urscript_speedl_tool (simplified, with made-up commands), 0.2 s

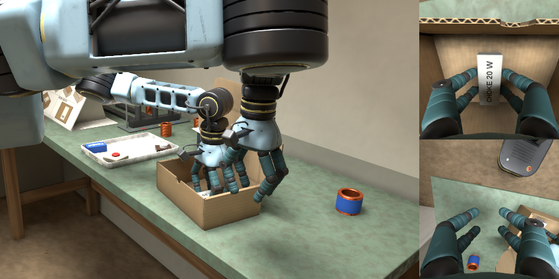R 89 308 657, 0 100 0, -79 0 61, 32, tips 19 -24 131, 19 24 131, -19 24 131, -19 -24 131. L 22 427 868, 0 100 0, -53 0 85, 39, tips 19 28 131, 19 -27 131, -19 -27 131, -19 28 131. Base. Camera 454, 1 32 95, 100 -4 0

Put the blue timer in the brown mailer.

right: speedl(in_tool([0.000, 0.000, 0.000, 0.00, 0.00, 0.00]), a=5)
right: rq_move(182)
right: set_thumb([0.000, 0.000, 0.000])
right: set_index([0.000, 0.000, 0.000])
right: set_middle([0.000, 0.000, 0.000])
right: set_ring([0.000, 0.000, 0.000])
left: speedl(in_tool([-0.002, 0.002, -0.177, 0.00, 0.00, 0.00]), a=5)
left: rq_move(160)
left: set_thumb([0.000, 0.000, 0.000])
left: set_index([0.000, 0.000, 0.000])
left: set_middle([0.000, 0.000, 0.000])
left: set_ring([0.000, 0.000, 0.000])
set_base([0.000, 0.000, 0.00])
